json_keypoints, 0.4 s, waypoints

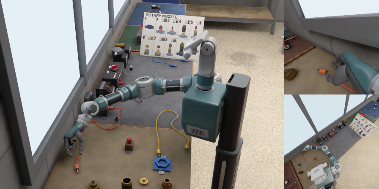R 520 368 54, -48 49 -73, 72 69 -1, 16, tips 15 25 124, 15 69 125, 6 43 74, -10 40 66, -21 40 59. Base. Camera -312 1356 1128, 38 -77 -52, -89 -45 0
{"arm": {"points": [577.8, 309.2, 141.1, 507.2, 355.2, 53.7, 533.4, 380.4, 53.3], "thumb": [14.8, 24.7, 124.3], "index": [15.5, 68.9, 125.3], "middle": [5.8, 43.1, 73.5], "ring": [-10.2, 40.5, 66.0], "little": [-21.3, 39.5, 59.0]}, "base": [0.0, 0.0, 0.000]}

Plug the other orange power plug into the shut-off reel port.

{"arm": {"points": [558.6, 333.5, 126.2, 488.1, 379.5, 38.7, 514.1, 404.5, 38.4], "thumb": [14.3, 24.6, 124.2], "index": [15.1, 68.9, 125.0], "middle": [5.7, 43.3, 73.9], "ring": [-10.3, 40.5, 66.2], "little": [-21.7, 39.6, 58.5]}, "base": [0.1, 0.0, 0.000]}
